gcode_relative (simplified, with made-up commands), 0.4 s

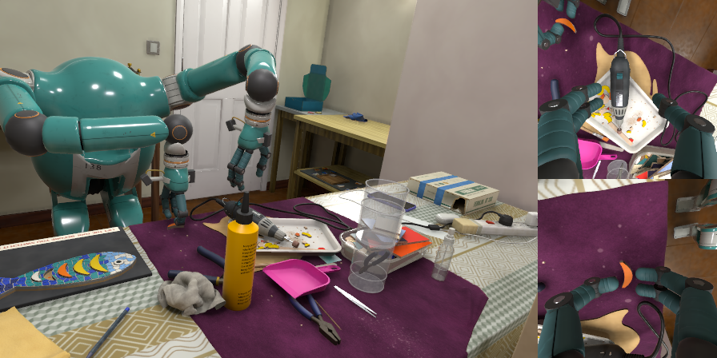R 511 70 17, 2 0 -100, -100 8 -2, 21, tips 0 -20 130, 12 18 131, -12 18 131. L 590 227 145, -18 8 -98, -33 93 13, 69, tips 0 44 145, 12 -43 147, -12 -42 147. Base. Camera 1338 -272 450, -76 57 -32, 57 82 11

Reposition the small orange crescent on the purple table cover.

T1 G91 G1 X0.4 Y-0.6 Z-11.9
T2 G91 G1 X0.0 Y0.0 Z0.0 A0.0 B0.0 C0.0 S69.5
